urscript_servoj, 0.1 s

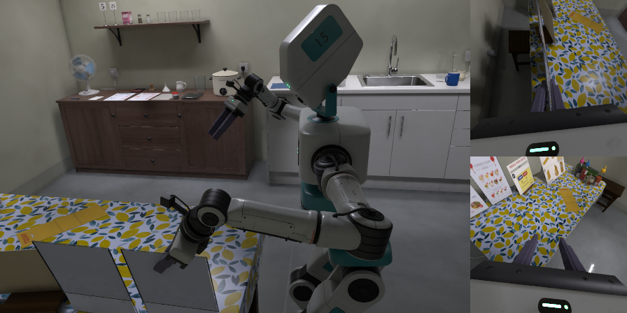R joints 81 55 -45 124 -100 88 35, 486 -166 352, 61 35 -71, 50 -86 0, 56. L joints 76 102 -66 101 -72 62 0, 463 515 257, 62 -20 -76, -4 -97 23, 10. Torso joints 307. Base. Camera 129 1184 825, 18 -91 -38, -98 -18 -6
servoj([1.4123, 0.9579, -0.7825, 2.1710, -1.7410, 1.5380, 0.6033]) # right
rq_move(144) # right
servoj([1.3335, 1.7756, -1.1499, 1.7617, -1.2576, 1.0748, 0.0041]) # left
rq_move(235) # left
set_torso([0.307])
set_base([0.000, 0.000, 0.0000])

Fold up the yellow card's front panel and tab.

servoj([1.3318, 1.7813, -1.1563, 1.7687, -1.2568, 1.0598, 0.0041]) # left
rq_move(194) # left
set_base([0.000, 0.000, 0.0003])
